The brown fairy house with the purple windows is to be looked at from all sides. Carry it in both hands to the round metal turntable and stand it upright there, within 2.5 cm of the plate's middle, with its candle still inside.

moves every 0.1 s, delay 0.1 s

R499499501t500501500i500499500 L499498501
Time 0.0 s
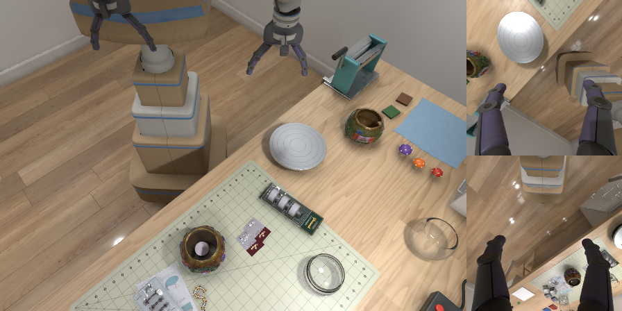C558 R432630412500600500600500497126t500426646i500574647e379553431 L532644405500600500400500503126t500575646i500426647e550556455

R499499498501502498500t500505500i500495500 L497498498499500501500
R499499494502505495500 L495497492497500501500
R500500488504508492500t500504500i500496500 L491495484494501502500
R501500483505510490500t500503501i500495501 L488493478492501504500
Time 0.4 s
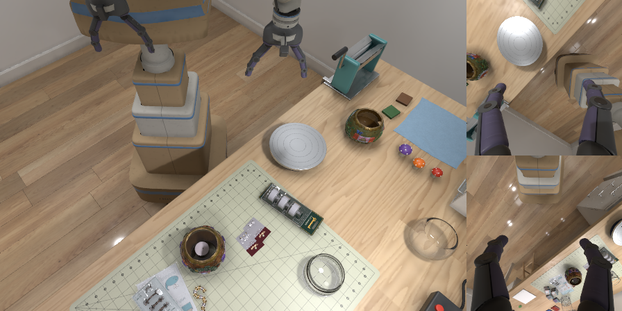C558 R433630411503600502600497494123t500430646i500569647e377554430 L531644403499600498400499503126t500575646i500426647e550556454

R501500480506512489500t500512503i500481504 L486492474491501504500
R502500480506513488500t500503501i500493502 L485492471490502505500
R502500480506513487500t500510502i500484502 L484492469489502505500
R501500480506513487500t500494498i500510497 L485492469489501505500
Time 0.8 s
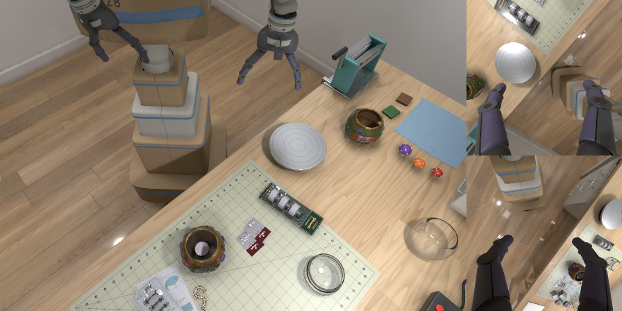C558 R435631401523597509594480473103t500437648i500557650e369560422 L525641389492598484400493506126t500575646i500426647e550557452

R501500480505513488500 L485491469489501505500
R502501481505513488500 L484492470489502506500
R502501481506513487500 L484492470489502506500
R502500481506513487500 L485492469489501505500
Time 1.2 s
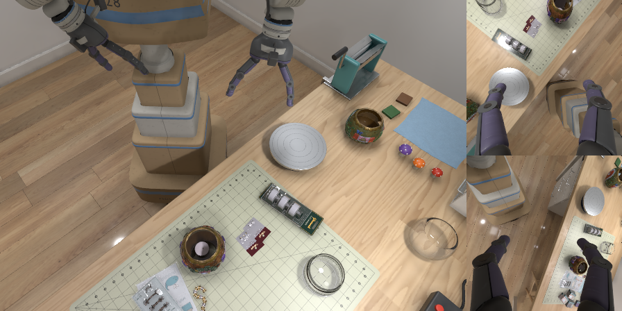C558 R436631392542590512582468453117t500433647i500566647e360568415 L518638374484594469401486510126t500575646i500426647e550559448

R501500480506513487500 L484492469489501505500
R501501480506513487500 L484492470489501505500
R502501480506513487500 L484492469488502505500
R502501481506513488500 L484492469488502505500
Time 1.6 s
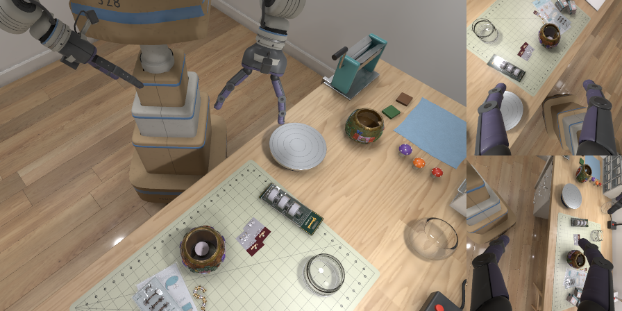C558 R438632382561579510564459435118t500432646i500567647e351578411 L512635360477586455403481514126t500575646i500426647e549561444

R502501481506513488500 L485492469489501506500
R502500481506513487500 L485492469489501506500
R502500481506513487500 L484492469489502505500e497513482
R502501481506513487500 L484492469489502505500
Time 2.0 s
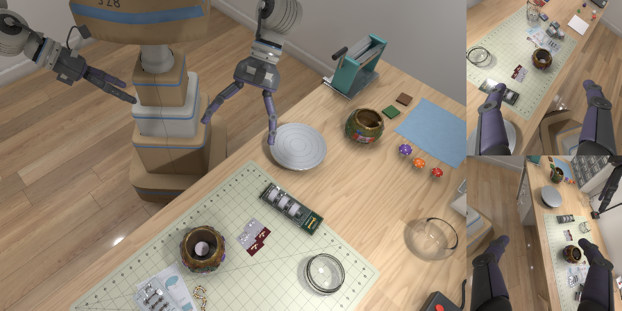C558 R440632373575566504542457420118t500432646i500567647e345589409 L505632345469576443405476520126t500575646i500426647e548564438

R502501481506513487500e489524498 L485493468488501505500
R502501482506513487500 L484493469488501505500
R502501482506513487500 L485493472490501505500
R503501481506513487500 L487493476491501504500
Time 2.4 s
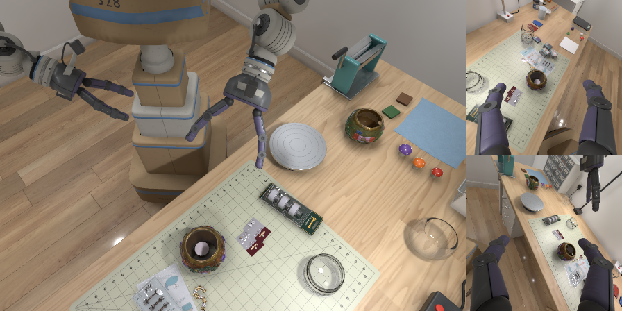C558 R442633364586551494517460410118t500432646i500567647e341599408 L499629330462563432407473526126t500575646i500426647e546569430

R503501481506513488500 L490495482493501503500
R503500482506514488500 L493496487494501503500
R503500483505513488500 L496496493
R503501483505512488500
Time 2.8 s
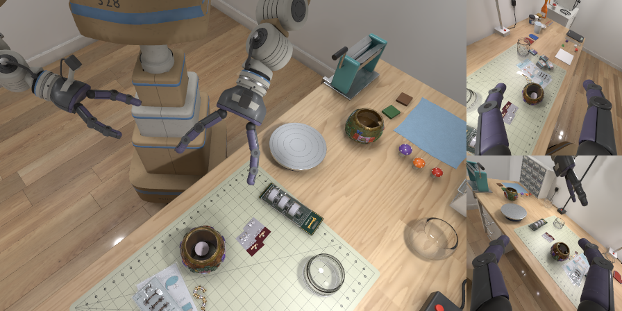C558 R444633354591536480492468406118t500432646i500567647e339610409 L495628322459555428409471530126t500575646i500426647e543573426

R502500486504510490500
R501500490503508492500
R500499495502505495500
hold
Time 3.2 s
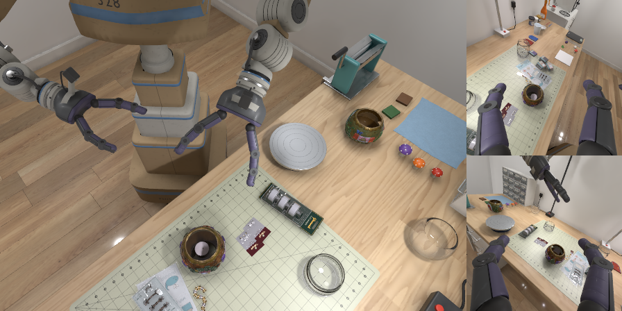C558 R445633348592526470476476406118t500432646i500567647e340619409 L495627322459555427409471530126t500575646i500426647e543573425

hold
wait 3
L498497502
R498498503 L497497503
hold
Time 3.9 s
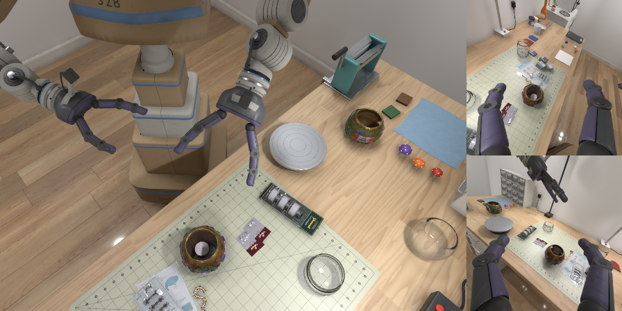C558 R445633348592525469474477406118t500432646i500567647e340620410 L495627322459555427409471530126t500575646i500426647e543573425

R499498502
hold
hold
R499499502
R499502502e503506500 L499502501e497503497
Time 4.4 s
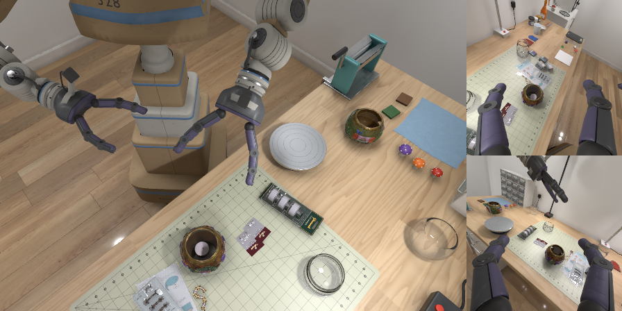C558 R445633348592525469474477406118t500432646i500567647e340620410 L494627322459555427409471530126t500575646i500426647e543573425

R499507501e504516500 L499507501e494505497
R499512501e505523500 L499512501e493509497
R499517501e505528500 L499517502e494513497
R499520501e506530500 L499520502e494516496
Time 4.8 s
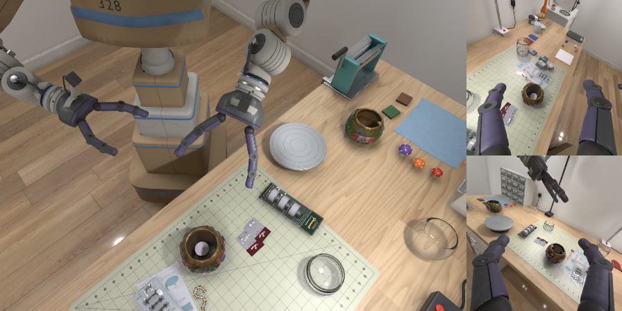C558 R445636348592525469474477406118t500432646i500567647e340626410 L494630322458555427409471530126t500575646i500426647e542575425

R499525502e506533500 L499525502e495520495
R499523502e505530500 L499522501e495520495
R499521502e504527499 L499521501e496519496
R499519502e504525499 L499519502e496519496
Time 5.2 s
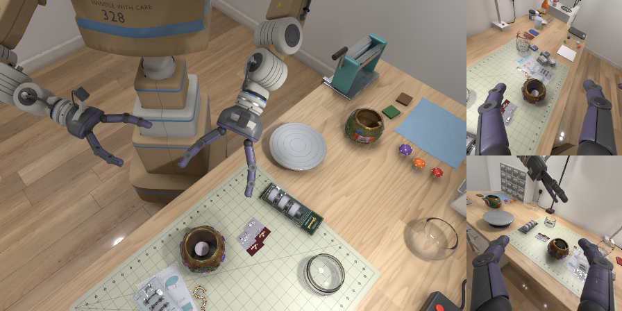C558 R445648348592525469474477406118t500432646i500567647e342639410 L494641322458555427409471530126t500575646i500426647e540582424

R499518501e504524499 L499518502e497519496
R499517501e504523498 L499516501e497518496
R499519501e504524499 L499519501e497520496
R499518501e503523498 L499518501e497519496
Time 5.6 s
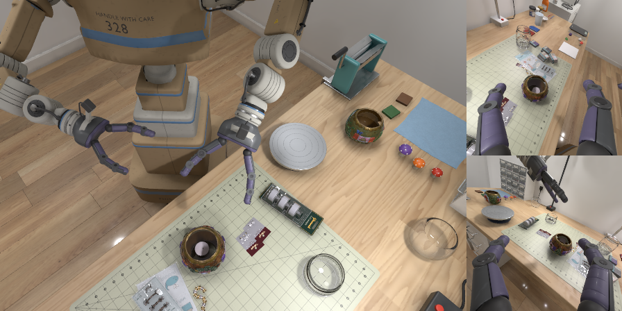C558 R445657348592525469474477406118t500432646i500567647e343651410 L494650322459555427409471530126t500575646i500426647e540590424

R499518502e503523498 L499517501e497519497
R499519502e503524498 L499518502e497520496
R499518501e503524498 L499519502e498520496
R499519501e504524498 L499520501e498521496
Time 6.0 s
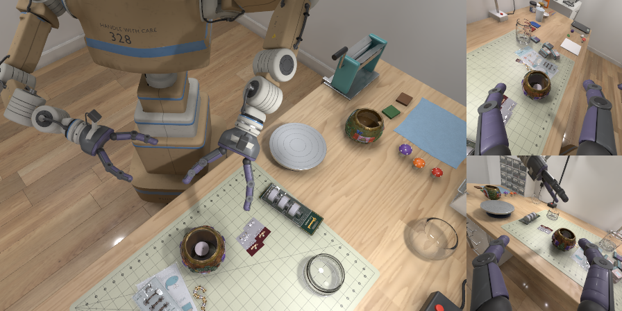C558 R445666348592525469474477406118t500432646i500567647e344661410 L494659322458555427409471530126t500575646i500426647e539597424

R500517502e503523498 L499517501e498519496
R500518502e503523498 L499517502e497519496
R499518502e503524498 L499518502e497520496
R499520501e504525498 L499519501e498521496
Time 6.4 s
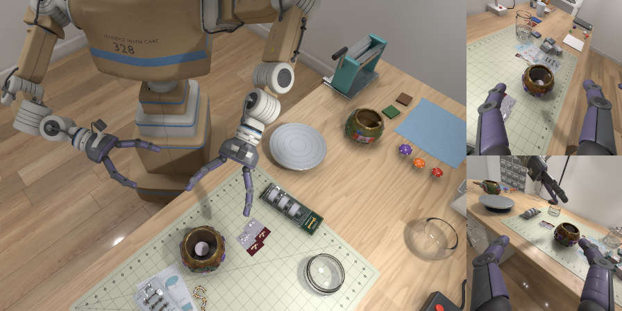C558 R445674348592525469474477406118t500432646i500567647e344672409 L494668322459555427409471530126t500575646i500426647e539605423

R499520501e504526498 L499520501e498521495
R499518501e503524498 L500518501e498520496
R499517501e503524498 L500517501e498519496
R499516501e504524498 L499516501e498519496
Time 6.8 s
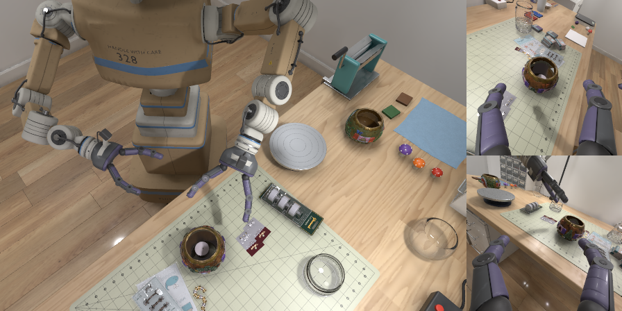C558 R445684348592525469474477406118t500432646i500567647e345684409 L494677322459555427409471530126t500575646i500426647e539613423

R499516502e504524497 L499515502e498518497
R499513502e504522496 L499512502e498517498
R499508502e505517497 L499508501e497513498
Re505509498 Le497506497
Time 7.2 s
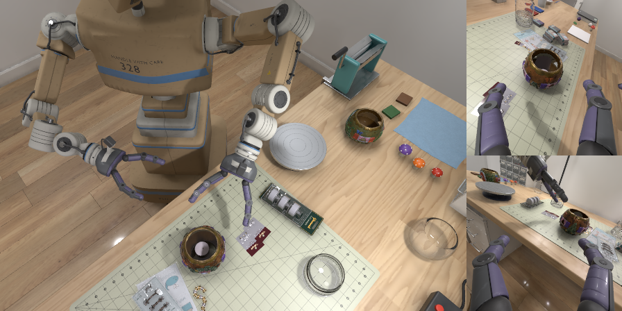C558 R445691348592525469474477406118t500432646i500567647e347694408 L494684322459555427409471530126t500575646i500426647e539620423

L499498502
hold
hold
hold
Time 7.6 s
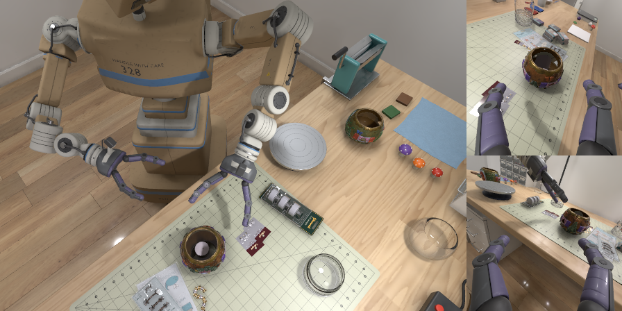C558 R444691348592525469474477406118t500432646i500567647e348697408 L494685322458555427409471530126t500575646i500426647e538621423

L498500499
L495505494e497510489
L491510487e496517483
L489514481e494523478
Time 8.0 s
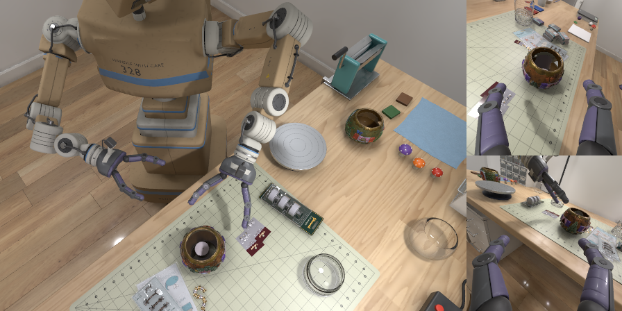C558 R444692348592525469474477406118t500432646i500567647e348697408 L494686321458555427409471530126t500575646i500426647e538623421

L487517478e492527475
L487518477499500500500e490529475
L487517478e489529477
L489514482e491528481
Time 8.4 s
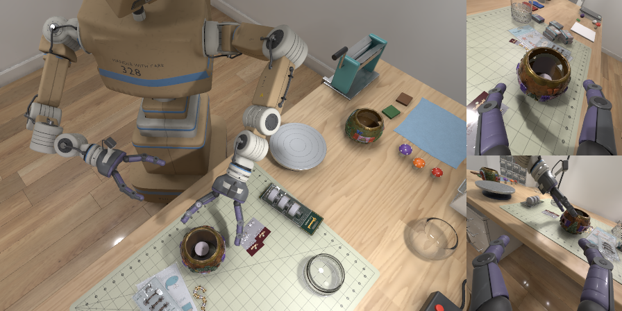C558 R445692348592525469474477406118t500432646i500567647e348697407 L489694311458555427409471530126t500575646i500426647e535633412

L492510487e494525486
L495504494e497517492
hold
hold
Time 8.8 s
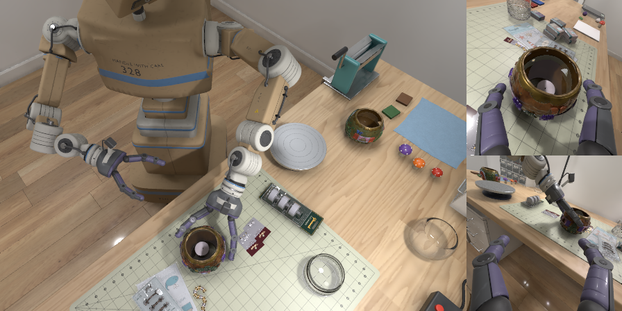C558 R445692348592525469474477406118t500432646i500567647e348697408 L485699305458555427409471531126t500575646i500426647e533642407

hold
R500499501 L500499501t500495500i500505500
hold
Lt500495500i500505500
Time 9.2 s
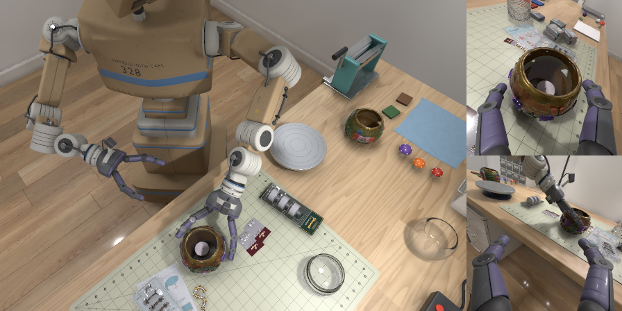C558 R445692348592525469474477406118t500432646i500567647e348697407 L485699304458554427409471531126t500572646i500429647e534642407

Lt500496500i500504500
Li500505500
Lt500497500
Lt500497500i500504500
Lt500497500i500504500
Lt500502500i500504500
Li500504500
Li500504500
Lt500496501
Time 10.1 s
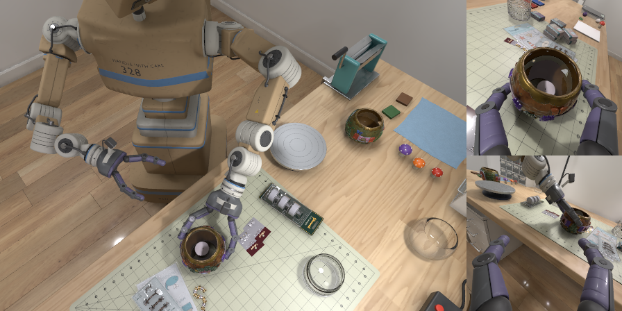C558 R445692348592525469474477406118t500432646i500567647e348697407 L485699304458554427409471531111t500567646i500440647e534642407

Lt500488502i500513502
Lt500482502i500522501
R499499501 Lt500482502i500526501
R501500499500502498500 L499499502t500482501i500527500
R504502498501503497500 L499500503i500528500
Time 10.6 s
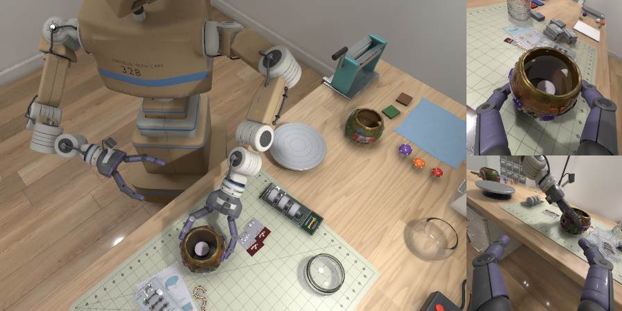C558 R445692348592525469474477406118t500432646i500567647e348697407 L485699305458554427409471531105t500564647i500442647e534642407

R507505496502504495500 L498500506500503500500
R510507494503506493500 L496500511500507500500
R512508493503507492500 L494499517500510500500
R513508493503507492500 L493499521501512500500
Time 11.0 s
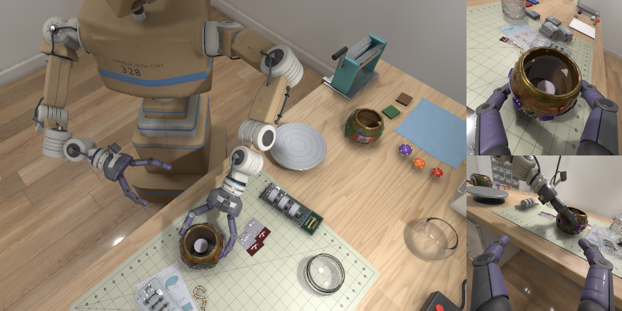C558 R449694345591518463466483408118t500432646i500567647e351702410 L484699307454554430411472536105t500563646i500442647e535642408

R513509493503508491500 L493500522501513500500
R513509492503508491500 L493500523500513500500
R514509492503508491500 L494499524500513500500
R515508491503507492500 L495499525500513500500
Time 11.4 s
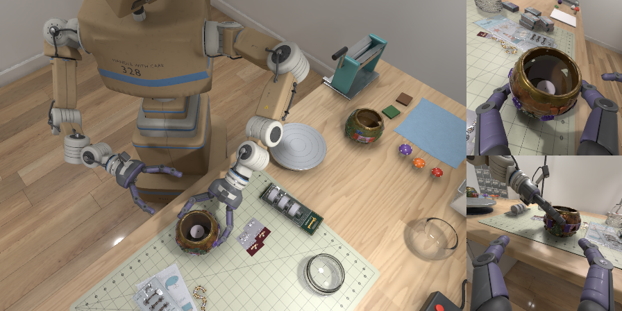C558 R455699341588509454454493411118t500432646i500567647e358709414 L481699317442554439420472552105t500563646i500442647e539642411

R517507490503505494500 L497500525501512500500
R518504489502504496500 L498499523501511500500
R517502490 L498499519500509500500
R516501491 L498500515500506500500
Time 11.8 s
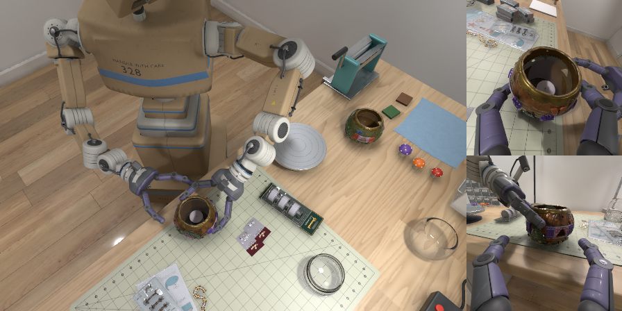C558 R463702336585504448448500415118t500432646i500567647e367711416 L480699326432554450430472565105t500563646i500442647e544641414

R512500493
R508499496 L499499503501501500500
R503498498
R501498501
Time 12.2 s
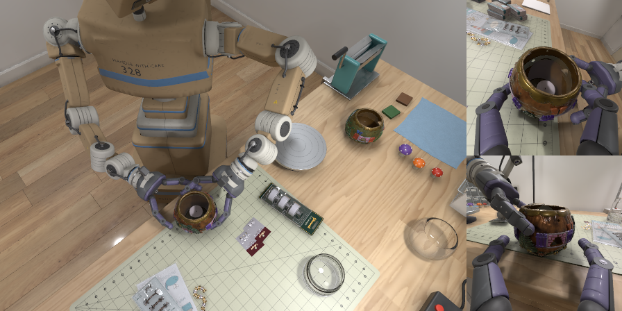C558 R468703333585504447447500415118t500432646i500567647e373707414 L480699329430554453432472568105t500563646i500442647e545641416

hold
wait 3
R499498501
R498498500
hold
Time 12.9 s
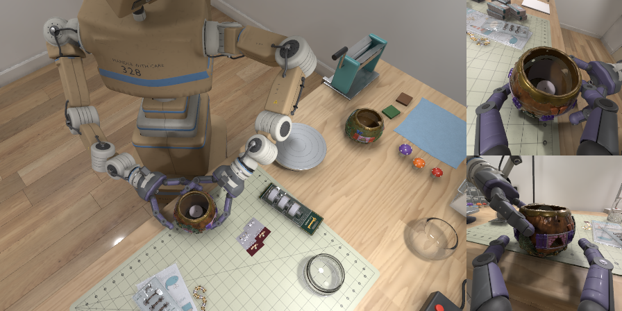C558 R468703333585504447447500415118t500432646i500567647e374706414 L480699329430554453432472568105t500563646i500442647e545641416

R499498501
hold
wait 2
Le495499496
Le490492495
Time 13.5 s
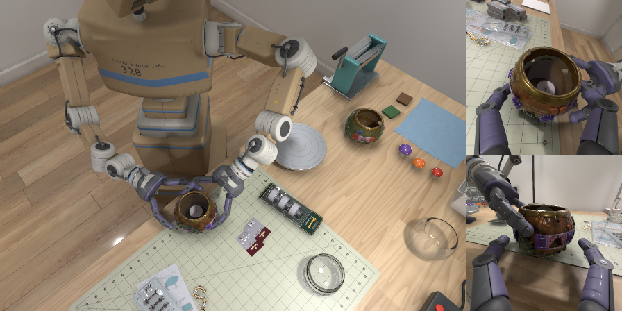C558 R468703333585504447447500415118t500432646i500567647e374706414 L480699329430554453432472568105t500563646i500442647e545641415

Le487490494
Le487492494
hold
hold
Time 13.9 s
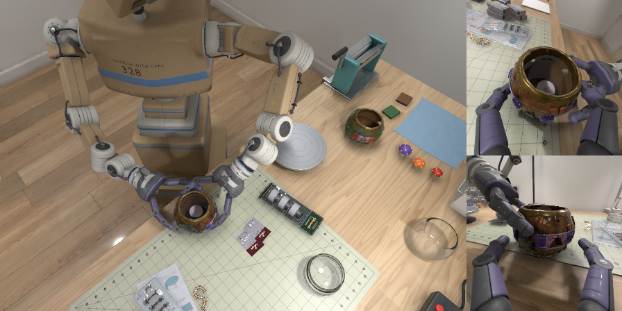C558 R468703333585504447447500415118t500432646i500567647e374706414 L480699329430554453432472568105t500563646i500442647e541636414

Rt500501500i500499500
Rt500506500i500495500
hold
Ri500496500
Ri500496500
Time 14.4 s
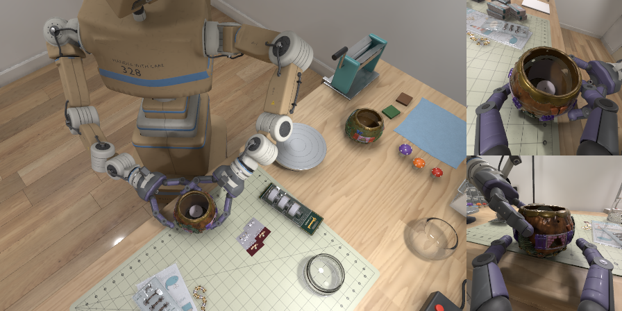C558 R468703333585504447447500415108t500438646i500562647e374706414 L480699329430554453432472568105t500563646i500442647e540636414

Rt500501500i500496500
Rt500497500i500496500
Ri500496500
Ri500496500
Ri500496500
Ri500496500
Ri500495500
Ri500495500
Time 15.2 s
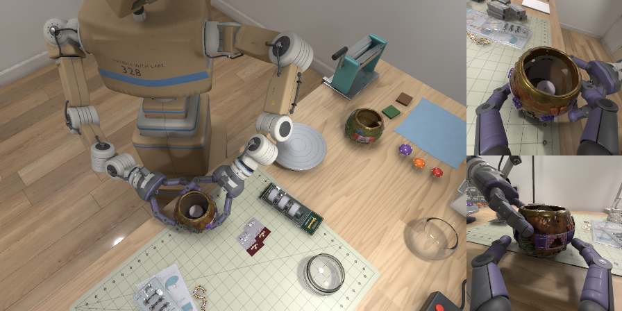C558 R468703333585504447447500415102t500435646i500554647e374706414 L480699329430554453432472568105t500563646i500442647e540636414

Ri500495500
Ri500495500
Ri500495500
Rt500506500i500496500
Rt500512501i500488500
Rt500517501i500479499
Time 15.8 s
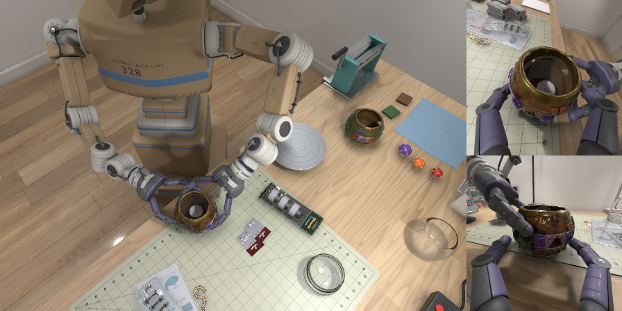C558 R468703332585504447447500415096t500436647i500549647e374706414 L480699329430554453433472568105t500563646i500442647e540636414

Rt500516501i500476498
Rt500512500i500477497
Rt500508500i500484499e497494496
Rt500503499i500491499e491490492
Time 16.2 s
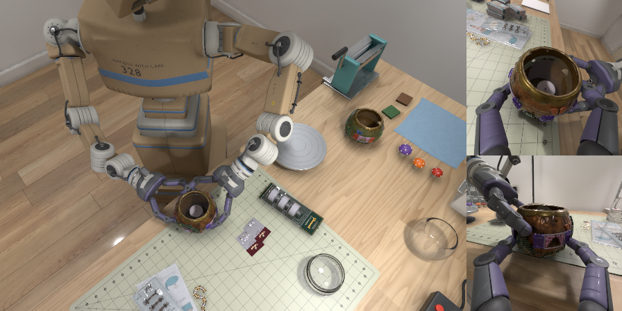C558 R468703332585504447447500415083t500446647i500545647e374706414 L480699329430554454433472568105t500564646i500442647e541636414

Re488487489
Rt500503500e488485489
Re490484489
Re492484490
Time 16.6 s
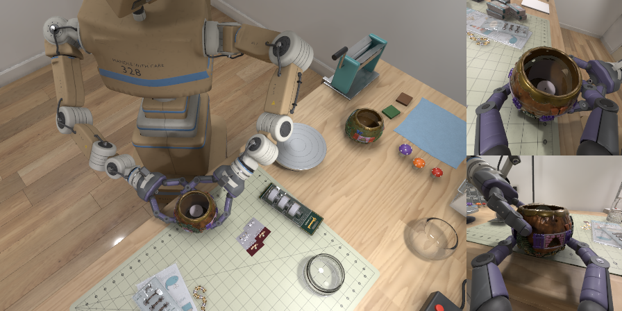C558 R468703332585504447447500415083t500446646i500546647e368702410 L480699329430554454433472568105t500564646i500442647e541636414

Re494483490
Re496482491
hold
L499498501
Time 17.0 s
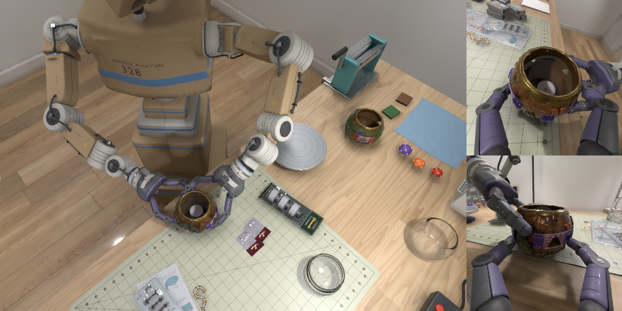C558 R468703332585504447447500415083t500446646i500546646e364695406 L480699329430554454433472568105t500564646i500442647e541636414

R501491502 L499491502
R502481503 L500481503
R503471506499499499500 L502470506500498500500t500482502i500526500e506491510
R506466511499498499500e499483493 L503465510e509487515
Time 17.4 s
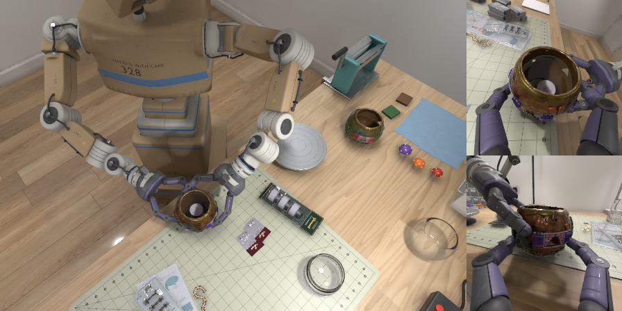C558 R468701332585504447447500415083t500446646i500545646e364693405 L480698330430555454432471568104t500563646i500442647e541634416

R513469519500496500500e501483494 L509468518499497500500e512484522
R520476527500494500500 L516475529499494500500
R525485533500492500500 L521484536500493500500
R526489536500491500500 L523488538500493501500
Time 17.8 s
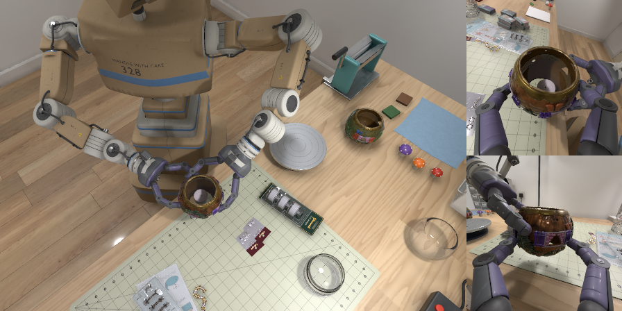C558 R473688340587504451451500413081t500447647i500545646e363688403 L486685337433555449428472564103t500561646i500441647e548627427

R527493537500491500500 L523492539500493500500
R528494538500491500500 L523493540500492500500
R527495538499491499500e515498501 L523494540500492500500
R526497537499491499500 L523496538500493500500
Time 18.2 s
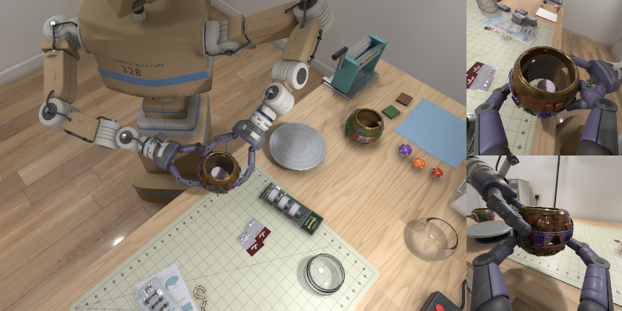C558 R483686353592504461461500408081t500447647i500545646e367688403 L496683352439555443422471556103t500561646i500441647e559627448

R527499536500491500500 L523498538500493500500
R527500536500491500500 L522500538500493500500e509513546
R527501537500491500500 L521500538500493499500
R527501537500491500500i500490500 L522500538500492499500
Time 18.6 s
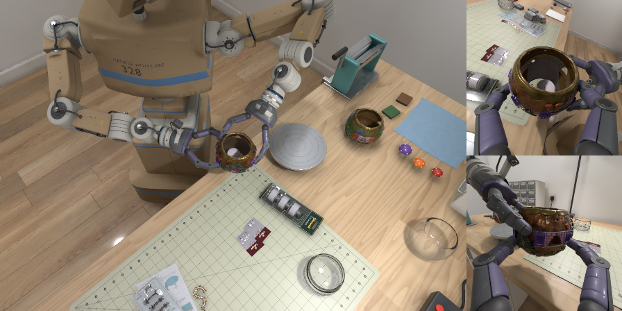C558 R495686369596504473473500404081t500448647i500545646e373688404 L508682370446554435416471546103t500560647i500440646e566635469

R524502533500492500500 L520502534500493500500
R522503530500493500500e519499506 L518503530500495500500
R518503525499494499500e516499505 L514503524500496500500
R514503520499496499500 L510502519500497500500
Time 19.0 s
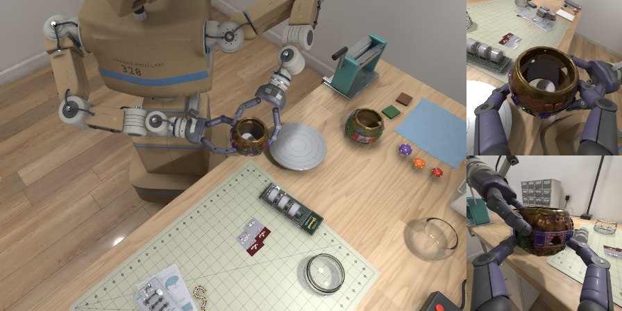C558 R505687383598504483483501401081t500448647i500546646e381689407 L518684385454554430411471536103t500560647i500440646e561632489

R509502514500497500500 L505501511
R505499508 L501499505
R502498504
hold
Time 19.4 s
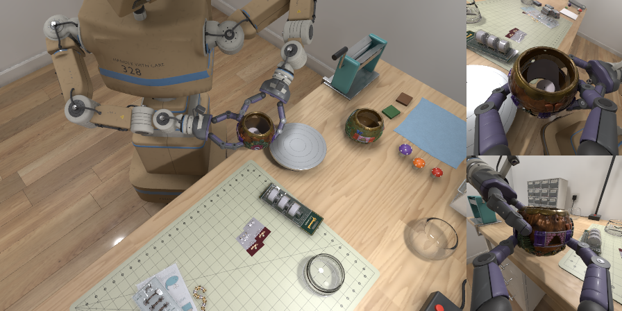C558 R509689388599504487487500401081t500448647i500545646e384689408 L522686391456555429410471534103t500560647i500440646e558631496

L497497500499500500500
R501498503 L499497499499500499500
R501499503 L501498499498500498500
R502500503 L503498499498500497500
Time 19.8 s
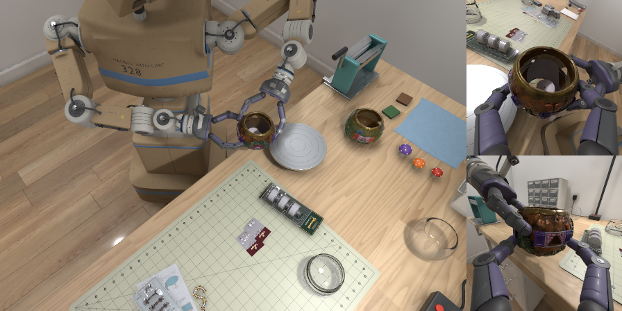C558 R509689388599504487487500401081t500448647i500545646e384689408 L522686391456555429410471533103t500560647i500440646e558631496

R501500503 L504498499498500497500t500486502i500529501
R500500503t500501500i500492500 L504498499498500497500
R500500503t500506500i500488500e502497500 L504499499498500497500
R500500503e502497499 L504499499
